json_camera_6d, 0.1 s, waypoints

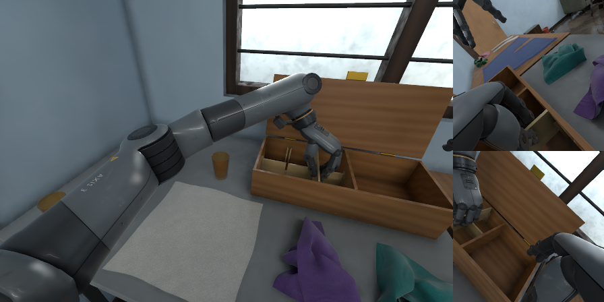R 447 22 347, 0 83 56, 13 -55 82, 96, tips 17 -13 122, 29 106 123, 6 107 125, -18 107 121. L 246 59 537, 3 88 48, -87 -21 44, 0, tips 17 -38 123, 24 -55 125, 6 -52 124, -13 -49 120. Base. Head 17 34. Camera 442, 0 -83 -56
{"right": {"position": [0.447, 0.022, 0.347], "rotation": [-0.992, -0.076, 0.105, 0.130, -0.553, 0.823], "gripper": 0.096, "thumb": [0.017, -0.013, 0.122], "index": [0.029, 0.106, 0.123], "middle": [0.006, 0.107, 0.125], "ring": [-0.018, 0.107, 0.121]}, "left": {"position": [0.246, 0.059, 0.537], "rotation": [-0.492, 0.430, -0.757, -0.870, -0.215, 0.444], "gripper": 0.000, "thumb": [0.017, -0.038, 0.123], "index": [0.024, -0.055, 0.125], "middle": [0.006, -0.052, 0.124], "ring": [-0.013, -0.049, 0.120]}, "base": [0.000, 0.000, 0.000], "head": [0.301, 0.600]}

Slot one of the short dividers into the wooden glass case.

{"right": {"position": [0.447, 0.023, 0.347], "rotation": [-0.992, -0.076, 0.105, 0.129, -0.553, 0.823], "gripper": 0.096, "thumb": [0.017, -0.013, 0.122], "index": [0.029, 0.106, 0.124], "middle": [0.006, 0.107, 0.125], "ring": [-0.018, 0.107, 0.121]}, "left": {"position": [0.246, 0.075, 0.546], "rotation": [-0.497, 0.419, -0.760, -0.867, -0.215, 0.449], "gripper": 0.000, "thumb": [0.020, -0.062, 0.113], "index": [0.023, -0.039, 0.118], "middle": [0.006, -0.047, 0.122], "ring": [-0.013, -0.046, 0.119]}, "base": [0.000, 0.000, 0.000], "head": [0.298, 0.605]}
